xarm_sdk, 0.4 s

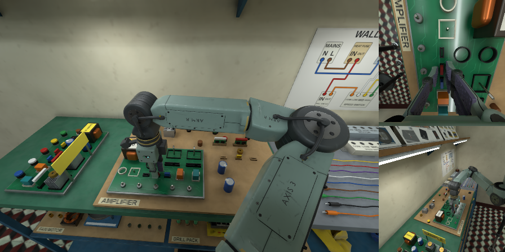R 555 142 60, 0 0 -100, 100 0 0, 17. Base. Head 4 38. Camera 242 6 505, 79 5 -62, 7 -100 0
arm.set_servo_cartesian([555.5, 141.8, 59.9, 179.9, -0.2, 90.3])
arm.set_gripper_position(122)
base.move(0.0, 0.0, 0.0)
head.move(3.9, 38.0)

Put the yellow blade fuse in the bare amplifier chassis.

arm.set_servo_cartesian([556.0, 140.0, 76.9, 179.9, -0.2, 90.3])
base.move(0.1, 0.0, 0.0)
